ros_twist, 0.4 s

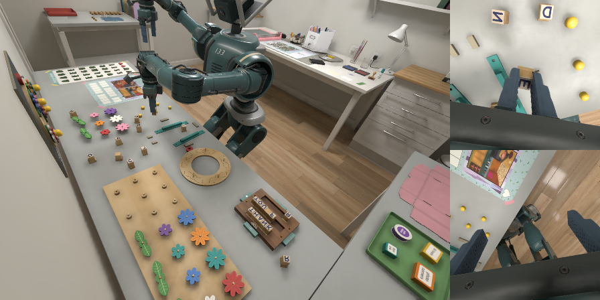R 331 -331 282, 0 0 -100, -51 -86 1, 110. L 403 29 90, 2 0 -100, -33 -94 -1, 17. Base. Camera 517 865 598, -40 -64 -66, -90 42 13

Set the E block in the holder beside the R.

right_twist: {linear: {x: 0.000, y: 0.000, z: 0.000}, angular: {x: 0.00, y: 0.00, z: 0.00}}
right_gripper: {position: 0.110}
left_twist: {linear: {x: -0.020, y: 0.302, z: 0.000}, angular: {x: 0.01, y: -0.01, z: -0.38}}
left_gripper: {position: 0.010}
cmd_vel: {linear: {x: 0.000, y: 0.000}, angular: {z: 0.000}}
